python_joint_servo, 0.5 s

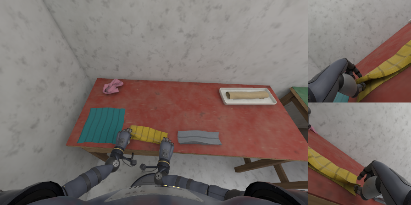R joints 1 13 -73 74 -76 -78 117, 374 -64 833, 63 -14 -77, 75 -16 64, 7, tips 15 31 124, 15 63 125, 7 44 74, -10 40 65, -21 39 59. L joints -6 29 -49 80 -103 -36 133, 430 153 831, 62 -13 -77, -75 17 -64, 7, tips 15 -31 124, 15 -63 125, 7 -44 73, -10 -40 65, -22 -40 57. Torso joints 904. Base. Head 0 54. Camera 123 0 1607, 58 0 -81, 0 -100 0
right.servo_j([0.018, 0.232, -1.273, 1.290, -1.329, -1.361, 2.036])
right.gripper.move(0.007)
right.move_thumb(0.015, 0.031, 0.124)
right.move_index(0.015, 0.063, 0.125)
right.move_middle(0.007, 0.044, 0.074)
right.move_ring(-0.010, 0.040, 0.065)
right.move_little(-0.021, 0.039, 0.059)
left.servo_j([-0.100, 0.508, -0.853, 1.392, -1.790, -0.622, 2.318])
left.gripper.move(0.007)
left.move_thumb(0.015, -0.031, 0.124)
left.move_index(0.015, -0.063, 0.125)
left.move_middle(0.007, -0.044, 0.073)
left.move_ring(-0.010, -0.040, 0.065)
left.move_little(-0.022, -0.040, 0.057)
torso.move(0.904)
base.move(0.000, 0.000, 0.000)
head.move(0.001, 0.948)

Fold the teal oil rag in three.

right.servo_j([0.016, 0.234, -1.273, 1.297, -1.329, -1.363, 2.032])
right.gripper.move(0.008)
right.move_thumb(0.015, 0.028, 0.124)
right.move_index(0.015, 0.065, 0.125)
right.move_middle(0.007, 0.044, 0.073)
right.move_ring(-0.010, 0.041, 0.066)
right.move_little(-0.021, 0.040, 0.059)
left.servo_j([-0.105, 0.512, -0.851, 1.402, -1.785, -0.621, 2.312])
left.gripper.move(0.008)
left.move_thumb(0.015, -0.029, 0.124)
left.move_index(0.015, -0.064, 0.125)
left.move_middle(0.006, -0.044, 0.074)
left.move_ring(-0.010, -0.040, 0.066)
left.move_little(-0.021, -0.040, 0.059)
head.move(-0.001, 0.948)
